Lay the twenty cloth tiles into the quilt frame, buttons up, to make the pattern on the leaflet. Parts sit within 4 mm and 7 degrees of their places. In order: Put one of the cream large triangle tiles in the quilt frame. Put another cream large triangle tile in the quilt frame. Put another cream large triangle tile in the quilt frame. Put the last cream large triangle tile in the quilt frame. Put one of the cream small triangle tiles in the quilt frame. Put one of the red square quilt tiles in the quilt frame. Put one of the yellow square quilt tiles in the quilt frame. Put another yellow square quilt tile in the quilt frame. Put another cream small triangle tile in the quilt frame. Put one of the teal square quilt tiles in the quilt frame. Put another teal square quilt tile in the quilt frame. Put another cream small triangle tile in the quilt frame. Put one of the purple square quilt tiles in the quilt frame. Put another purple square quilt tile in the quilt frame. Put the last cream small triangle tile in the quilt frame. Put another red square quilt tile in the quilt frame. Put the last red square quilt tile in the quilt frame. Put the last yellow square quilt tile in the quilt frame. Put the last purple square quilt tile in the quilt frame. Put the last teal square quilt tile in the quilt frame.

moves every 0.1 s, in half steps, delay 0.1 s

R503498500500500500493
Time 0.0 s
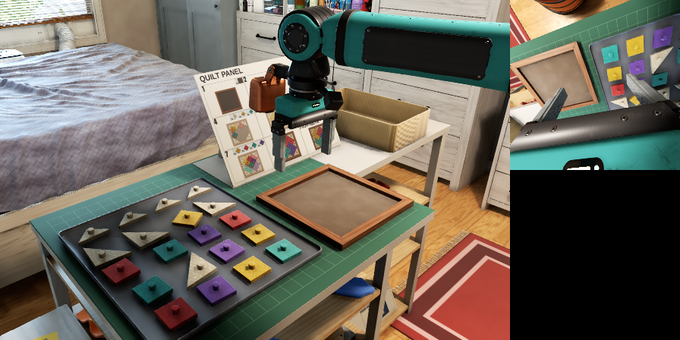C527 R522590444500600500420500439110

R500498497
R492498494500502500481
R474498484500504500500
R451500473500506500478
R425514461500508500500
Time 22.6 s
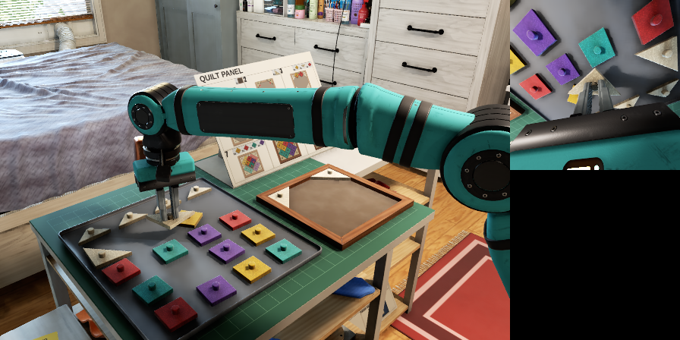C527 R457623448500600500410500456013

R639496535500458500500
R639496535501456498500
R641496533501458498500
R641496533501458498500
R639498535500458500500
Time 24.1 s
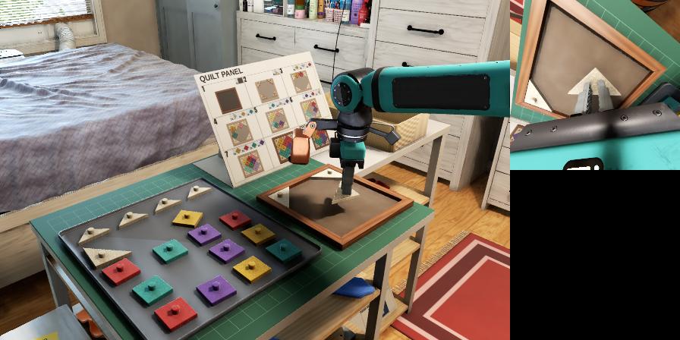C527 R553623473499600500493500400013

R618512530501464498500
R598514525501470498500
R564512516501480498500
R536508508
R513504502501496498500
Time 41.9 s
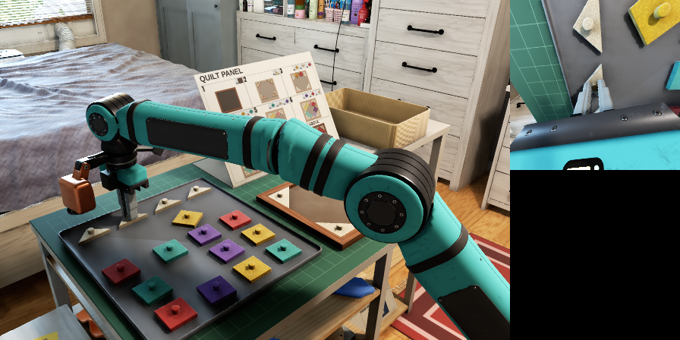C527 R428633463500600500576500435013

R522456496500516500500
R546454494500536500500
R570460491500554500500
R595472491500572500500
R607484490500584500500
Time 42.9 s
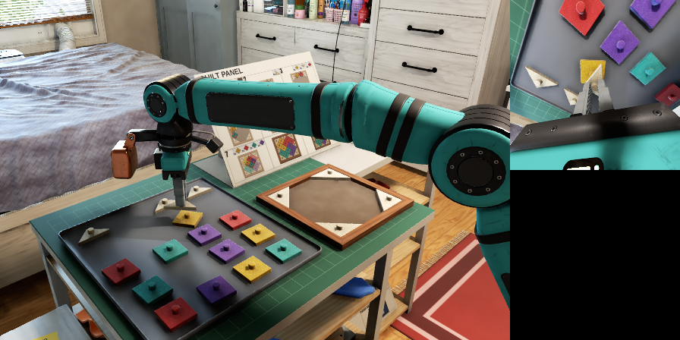C527 R461623462500600500495500400013

R614496522500590500500
R611496530501592498500
R609496536501592498500
R608498542501592498500
R607496546501590498500
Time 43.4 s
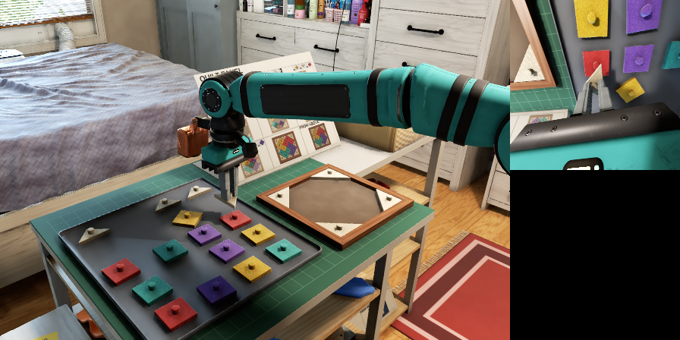C527 R487623468500600500428499430013

R605496552501590498500
R602496557500592500500
R597498564500592500500
R595498567501592498500
R590502571501590498500
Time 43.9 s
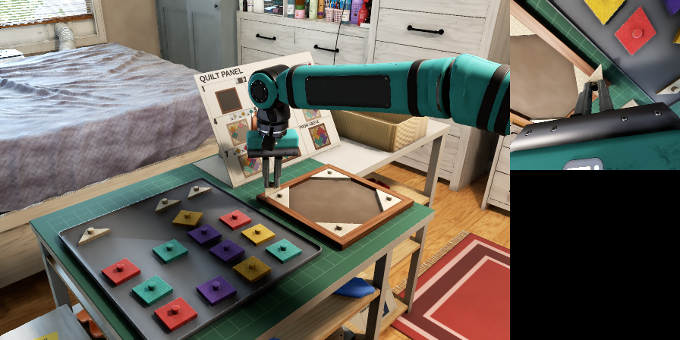C527 R510623480499600499400499498013

R584506572501588498500
R572512568501578498500
R557514558501564498500
R537514538501542498500
R521510519500522500500
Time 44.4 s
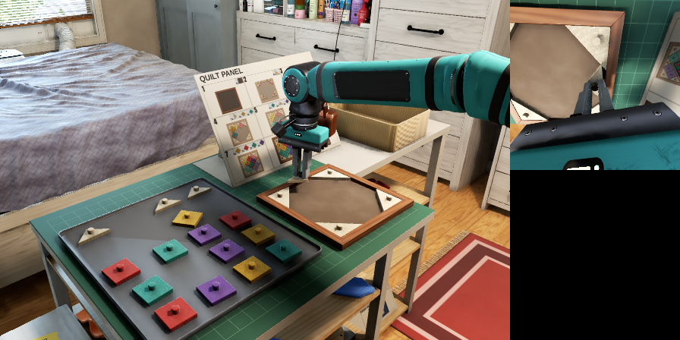C527 R528625496500600500420500560013

R509504509500508500500
hold
hold
R501498498501500498500
hold
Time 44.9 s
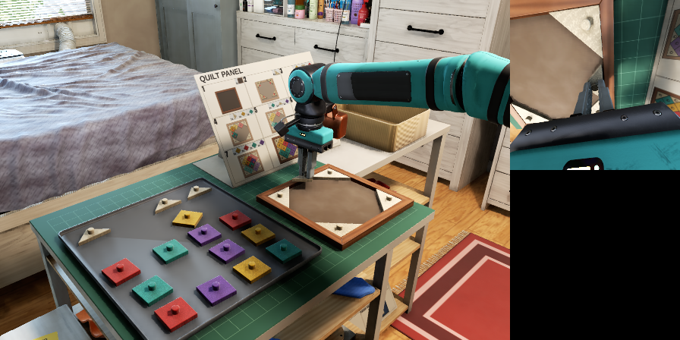C527 R531627499500600500427500568013

hold
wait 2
R500498497
hold
R500498497
hold
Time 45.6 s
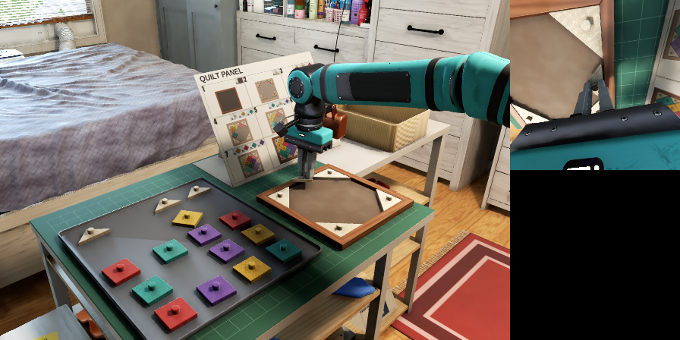C527 R531627499500600500427500568013

hold
R501506498
R501514498499502502500
R501520498
R501520498
R501516498
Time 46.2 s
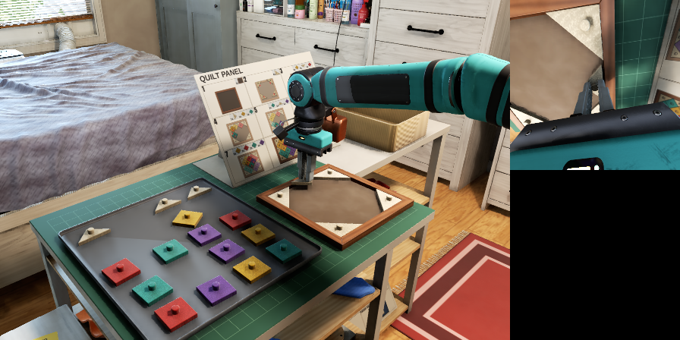C527 R531630499500600500427500569013

R500510500
R499504502
R498500503
R498498503
R499498502
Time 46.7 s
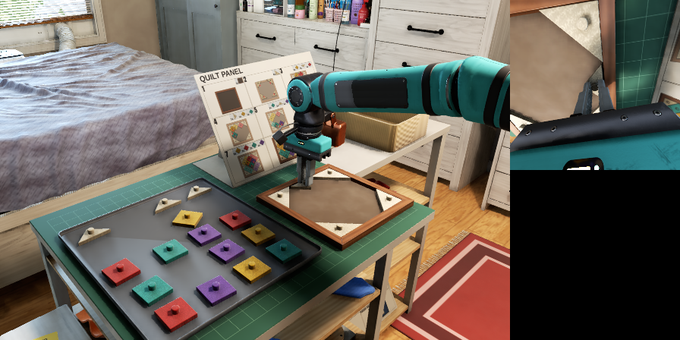C527 R530632499500600500427500569013

hold
hold
R500498500500500500517
hold
hold
hold
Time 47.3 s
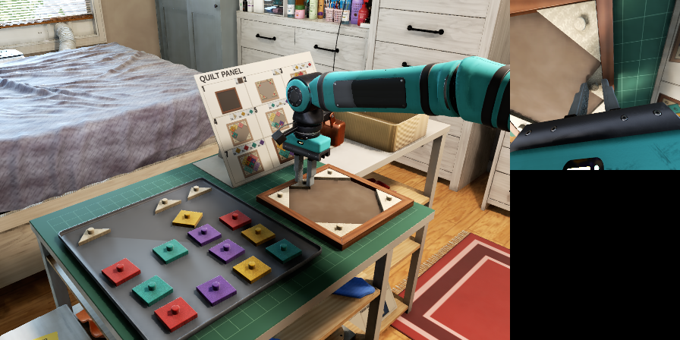C527 R530633500500600500427500569030

R501496498
R501490498
R500482497
R494470491502498501500
R484460484502494501500
R464460465500486500500
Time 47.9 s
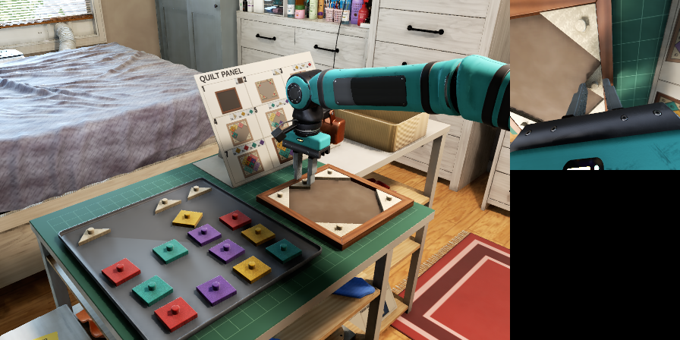C527 R529630499500600500427500568030

R443466445500478500500
R422478427500470500500
R411488418500464500500
R406496411500462500500
R403500409500462500500
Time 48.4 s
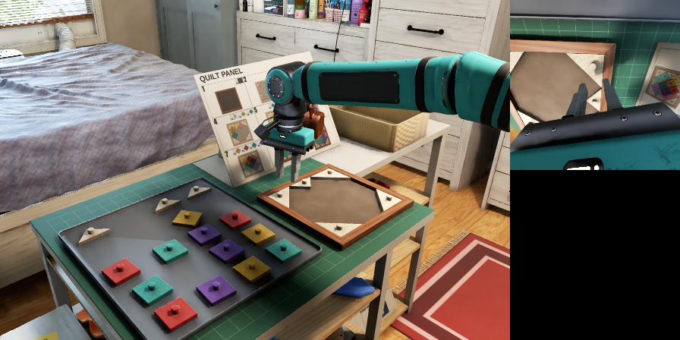C527 R516624487500600500416500554030

R404502410500464500500
R408508412499464502500
R418514422499468502500
R433514435499474502500
R457512457499482502500
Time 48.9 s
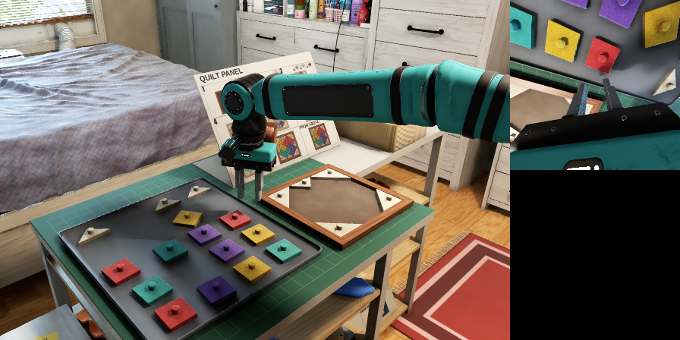C527 R494625466500600501404500527030

R477510477499490502500
R493504490
hold
hold
hold
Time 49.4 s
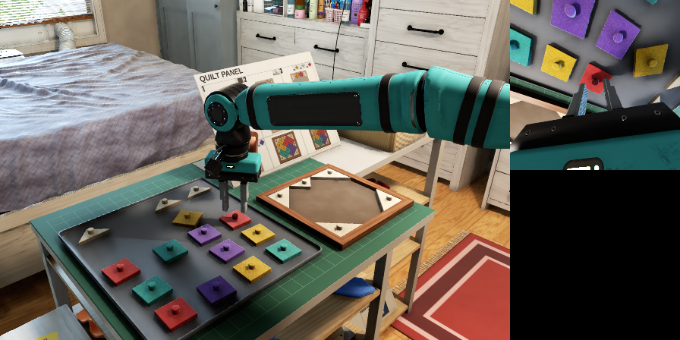C527 R487628460500600500402500519030

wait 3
R503498502
hold
hold
R503496500
hold
hold
R503508500
R503518500
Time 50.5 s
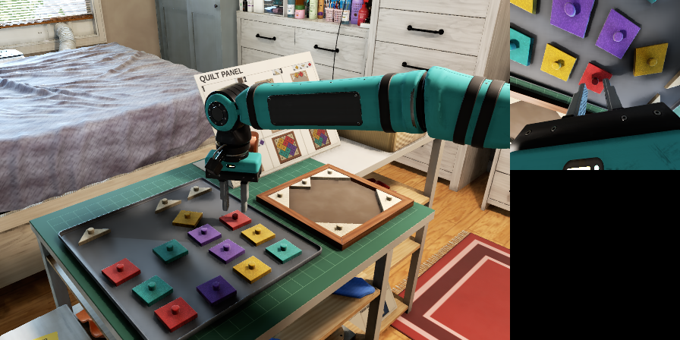C527 R488628461500600500402500519030

R503524500
R503522500
R503514500
R503506500500500500480
R503500500
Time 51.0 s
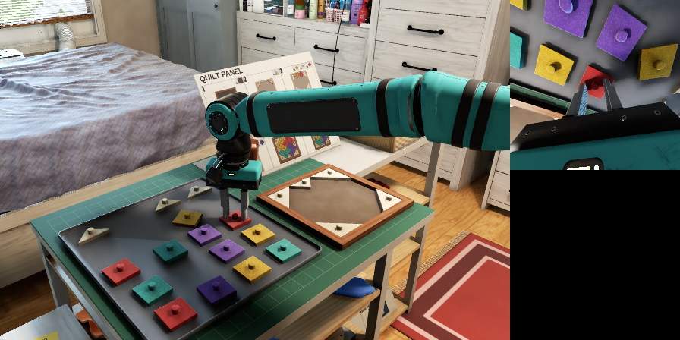C527 R488633461500600500402500519030

hold
hold
hold
R502490501
R504480501
R511464505500496500500
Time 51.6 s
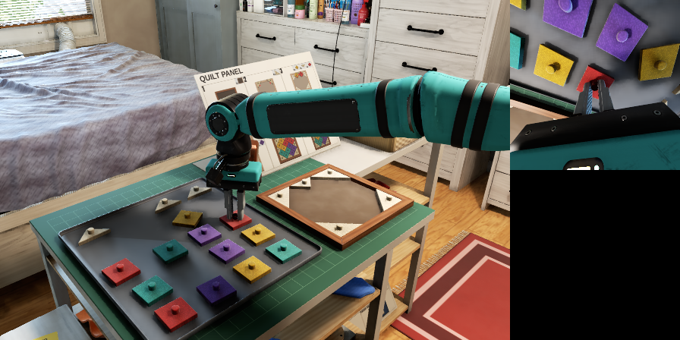C527 R488633461500600500402500519012

R522454513500490500500
R549454535500480500500
R575462553500468500500
R603476573500458500500
R619486582500450500500
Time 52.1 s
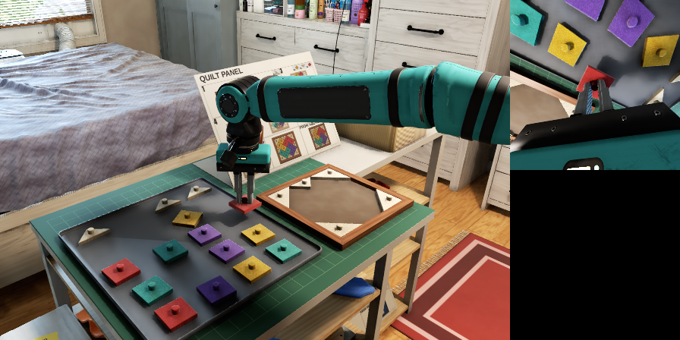C527 R495624467500600500400500507012

R626494589500446500500
R627498590500446500500
R627502590503446500500
R624508588503448500500
R609512577501452498500
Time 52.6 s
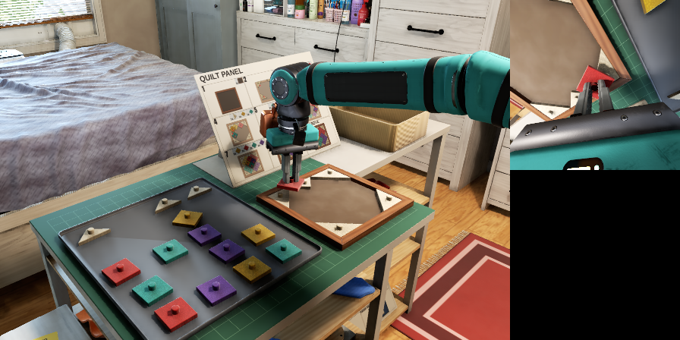C527 R523623487500600500406499465012

R590516564500462500500
R559514542501474498500
R534510521501486498500
R514504508
hold
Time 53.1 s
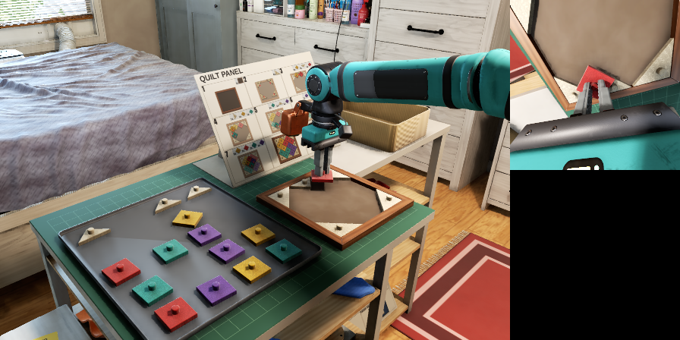C527 R541627500500600500419500441013

hold
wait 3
R500498497
R498498496
hold
hold
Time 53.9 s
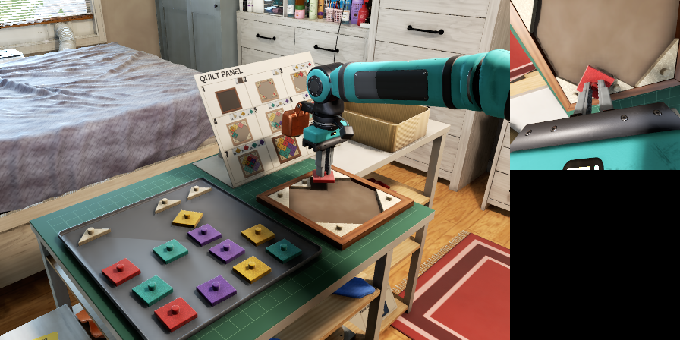C527 R542627501500600500420500441012

hold
R501504498
R500514500
R500520500
R500520500
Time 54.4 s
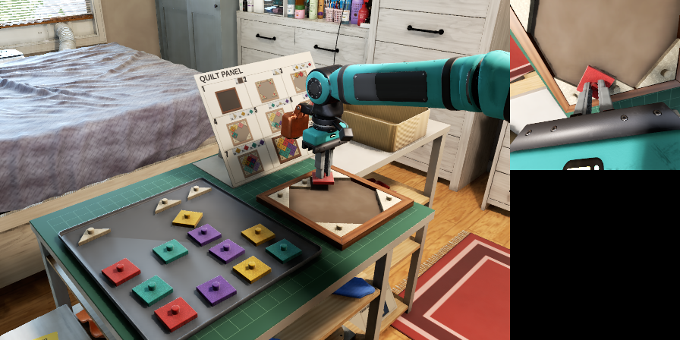C527 R541629501500600500420500441012

R501516498
R501510498
R499504502
R495500504
R495500504
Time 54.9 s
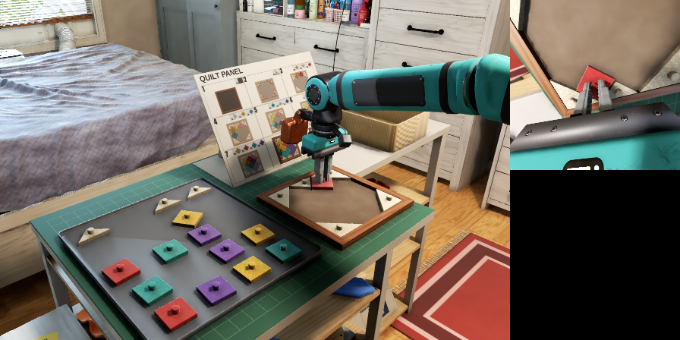C527 R541632501500600500420500441012

hold
R500498500
hold
hold
R501498498502500501517
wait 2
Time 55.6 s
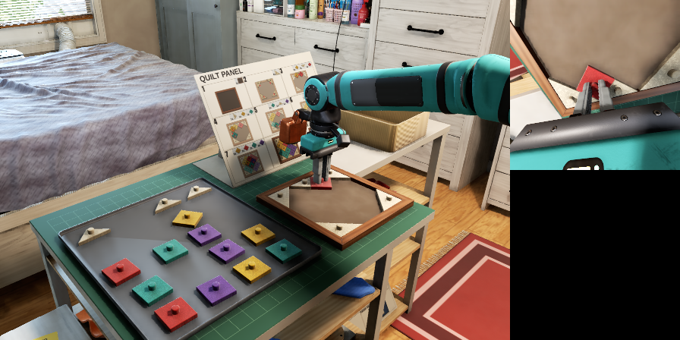C527 R540633502500600500420500441025

hold
R501492498
R501486498
R496474495
R491464489
R472460473
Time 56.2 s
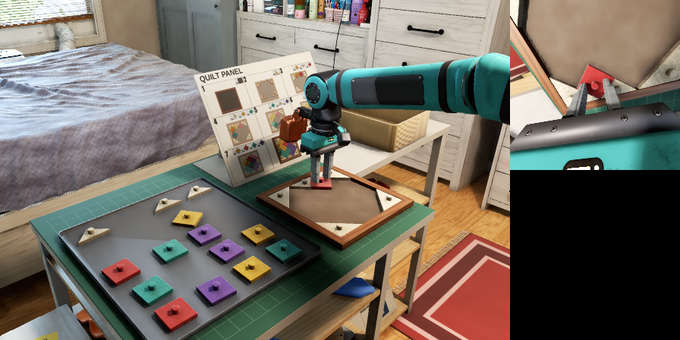C527 R540631501500600500420500441029

R449462451
R421472432
R401484418
R388492416
R380496417
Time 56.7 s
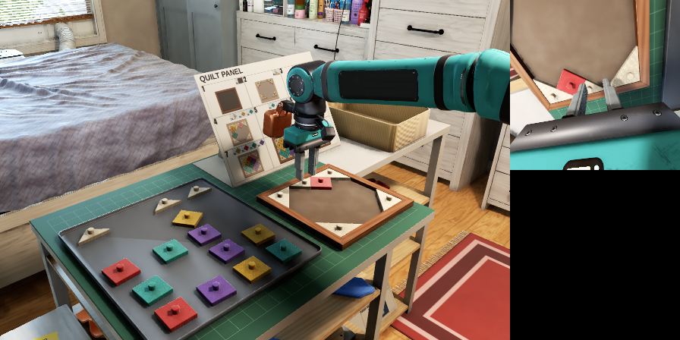C527 R527624490500600501420500441029

R375498424
R372498429
R370498435
R367498442
R365502451
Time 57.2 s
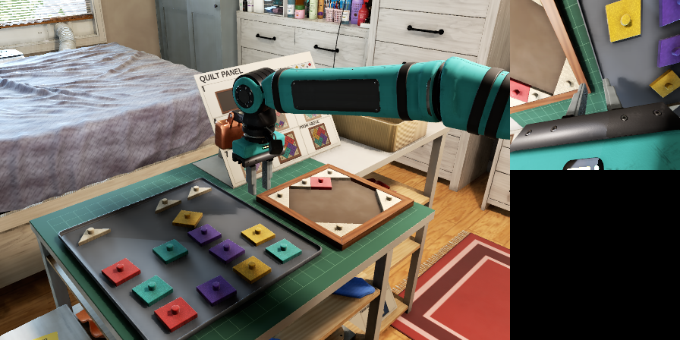C527 R498623473500600501420501440029

R362506459
R372510466
R388514475
R418514484
R451512493499500502500
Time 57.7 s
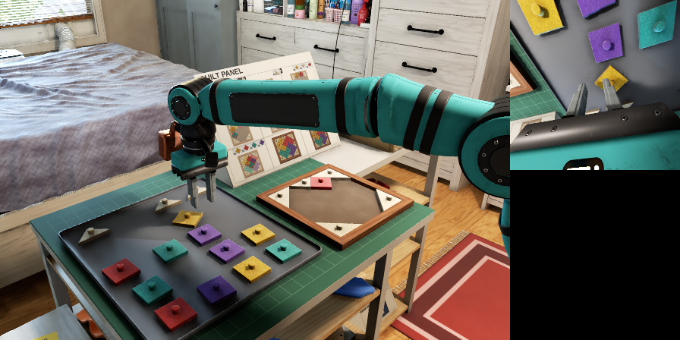C527 R467626463501600501420501440029

R478506497
hold
hold
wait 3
R504496501
hold
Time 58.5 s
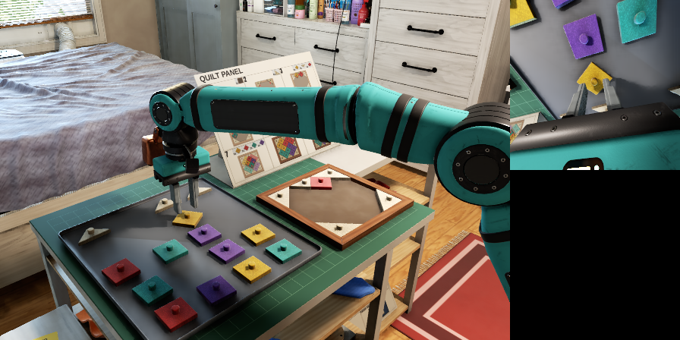C527 R461628462500600500420500440029

R504496501
hold
hold
R503508500
R503518500
R503524500
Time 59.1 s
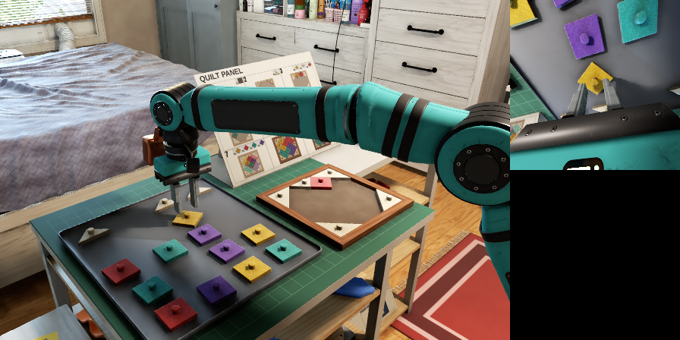C527 R461628462500600500420500440029

R502520501
R502512501
R503506500500500500480
R503502500
hold
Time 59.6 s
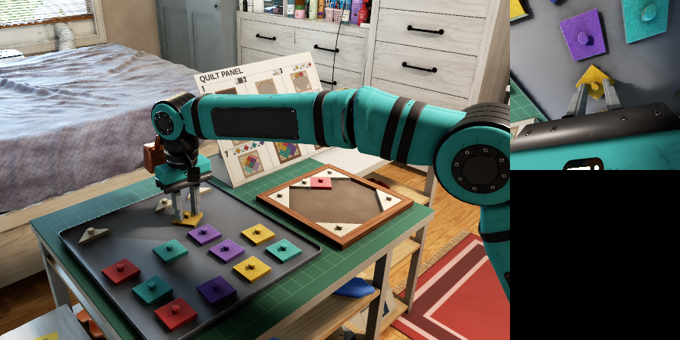C527 R461633462500600500420500440028

hold
R503496500
R503490500
R504480498
R513464499
R526454498500498500500
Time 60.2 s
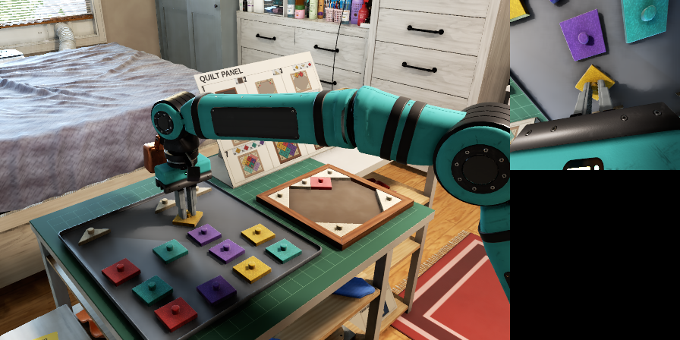C527 R461632462500600500420500440012

R555454502500496500500
R584460503500494500500
R613474509500492500500
R629484518500492500500
R634494529500490500500
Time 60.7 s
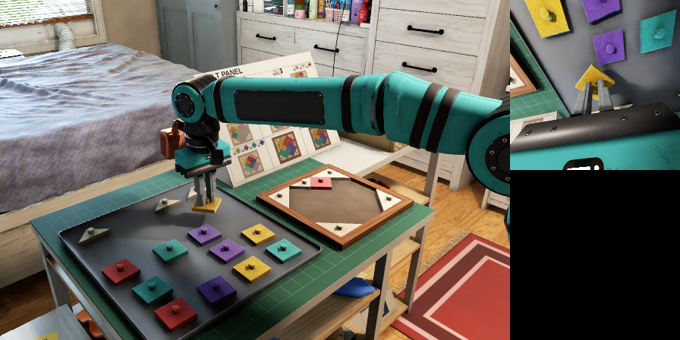C527 R475623463500600500422500438012

R635498537500490500500
R631498546500490500500
R629498557500492500500
R623502565500492500500
R616508572501492498500
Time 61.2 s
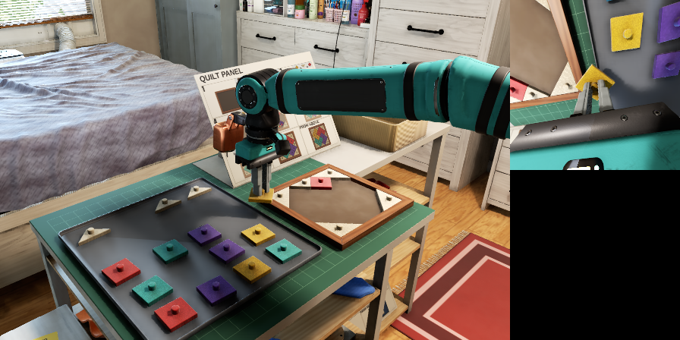C527 R505623472499600500427499432012

R599512568501492498500
R578514560501492498500
R550512540
R527508524
R512504511
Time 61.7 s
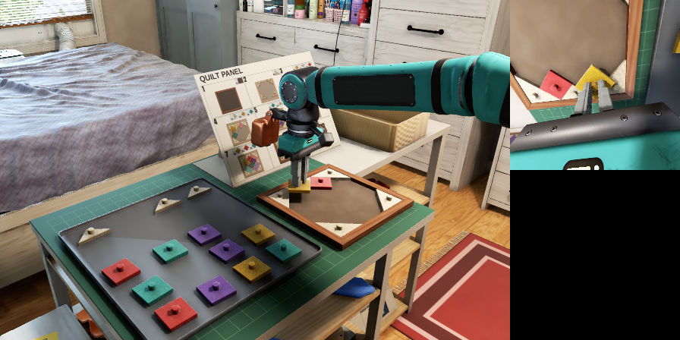C527 R526626487500600500431499428012

hold
R501498498
hold
hold
hold
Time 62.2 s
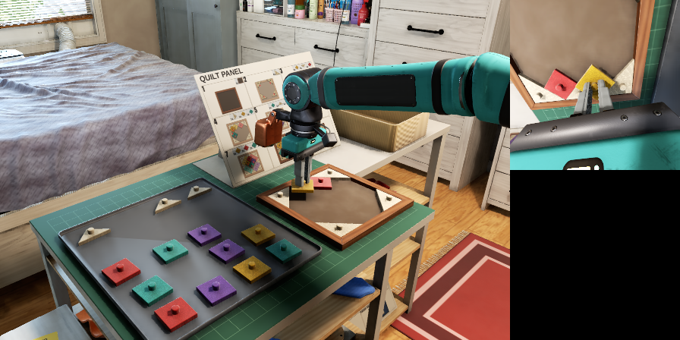C527 R527627488500600500431500428012

hold
hold
R500498497
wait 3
R501506498
R500514500
